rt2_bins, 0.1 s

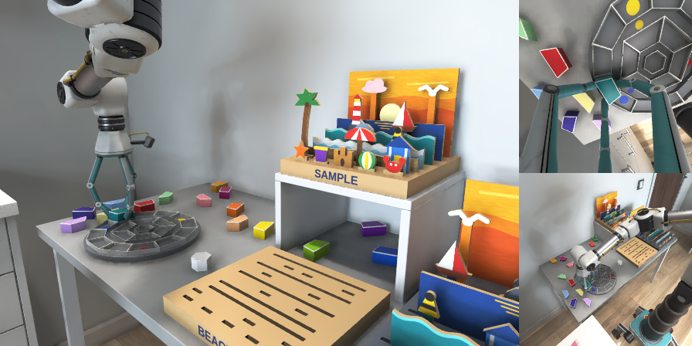R 443 302 37, 0 0 -100, -83 -56 0, 37, tips 0 -24 198, 25 14 200, -20 10 198. Base. Camera 110 -581 346, 65 72 -24, 74 -67 -2

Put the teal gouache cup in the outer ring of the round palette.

0 128 128 128 128 128 128 222 128 128 128 128 128 128 128 128 128 128 128 128
